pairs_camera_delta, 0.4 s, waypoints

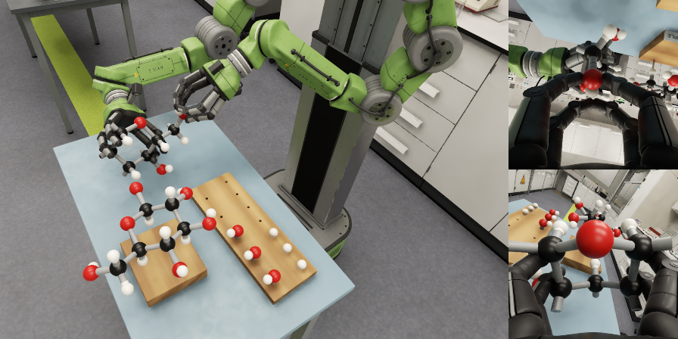R -259 -41 797, 44 74 -50, -68 -9 -73, 93, tips 17 -55 146, 18 53 145, -18 54 145, -18 -48 146. L -163 -136 818, -79 61 8, 54 75 -38, 20, tips 19 16 146, 18 -19 146, -18 -4 142, -18 5 142. Base. Camera 716, 8 -68 -73

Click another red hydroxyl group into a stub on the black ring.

R: position x=+1 y=-1 z=-1 rotation rx=+0.7 ry=+0.8 rz=-0.1 grip=-15 thumb thumb_x=+2 thumb_y=+33 thumb_z=-1 index index_x=-1 index_y=-50 index_z=-7 middle middle_x=-1 middle_y=-52 middle_z=-7 ring ring_x=-1 ring_y=+45 ring_z=-7 | L: position x=-11 y=+12 z=+9 rotation rx=-0.1 ry=-0.1 rz=+0.0 grip=-15 thumb thumb_x=+0 thumb_y=-32 thumb_z=-18 index index_x=+0 index_y=+46 index_z=-29 middle middle_x=+0 middle_y=+31 middle_z=-22 ring ring_x=+0 ring_y=-31 ring_z=-22 | base forward=+0 left=+0 turn_left=+0.0
